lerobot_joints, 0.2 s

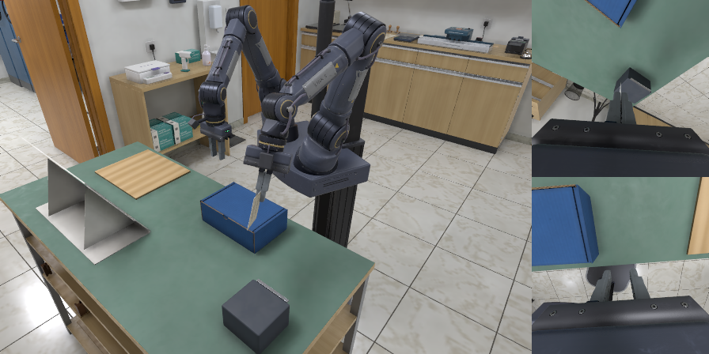R joints -43 39 -7 99 -14 55 21, 397 27 171, 0 0 -100, 42 -91 0, 30. L joints 20 1 0 109 -35 42 -131, 419 436 257, 34 25 -91, -77 62 -12, 0. Torso joints 576. Base. Camera 723 1102 770, -37 -77 -53, -90 43 0
{"right_j1.pos": -42.5, "right_j2.pos": 39.0, "right_j3.pos": -7.5, "right_j4.pos": 98.9, "right_j5.pos": -13.7, "right_j6.pos": 55.2, "right_j7.pos": 20.7, "right_grip.pos": 28, "left_j1.pos": 20.4, "left_j2.pos": 1.1, "left_j3.pos": 0.0, "left_j4.pos": 108.7, "left_j5.pos": -35.4, "left_j6.pos": 42.2, "left_j7.pos": -130.7, "left_grip.pos": 0, "t1.pos": 576.1, "forward.pos": 0.0, "left.pos": 0.0, "turn_left.pos": 0.0}

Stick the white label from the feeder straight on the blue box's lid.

{"right_j1.pos": -42.5, "right_j2.pos": 39.0, "right_j3.pos": -7.5, "right_j4.pos": 98.9, "right_j5.pos": -13.7, "right_j6.pos": 55.2, "right_j7.pos": 20.7, "right_grip.pos": 28, "left_j1.pos": 21.1, "left_j2.pos": -2.4, "left_j3.pos": -1.0, "left_j4.pos": 111.2, "left_j5.pos": -23.0, "left_j6.pos": 38.8, "left_j7.pos": -127.4, "left_grip.pos": 0, "t1.pos": 576.1, "forward.pos": 0.0, "left.pos": -0.1, "turn_left.pos": 0.0}
